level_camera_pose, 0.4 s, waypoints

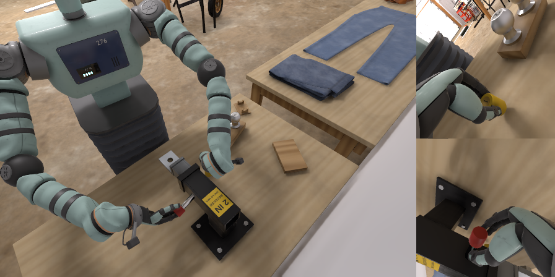R -120 643 261, 91 3 40, -8 99 11, 42, tips 13 12 104, 18 67 105, 3 66 105. L -31 713 443, 0 100 0, 49 0 -87, 21, tips 15 -21 105, 14 -54 105, 4 -54 104. Base. Camera 765, -3 77 64, 100 4 0
R470661315591503540492599511042t500500500i500500500m500500500 L492678361500600500549500413021t500500500i500500500m500500500 B500500500

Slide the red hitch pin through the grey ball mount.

R469661315584489553504599514042t500501500m500499500 L492678361500600500549500413005t501473490i502519493m500506498
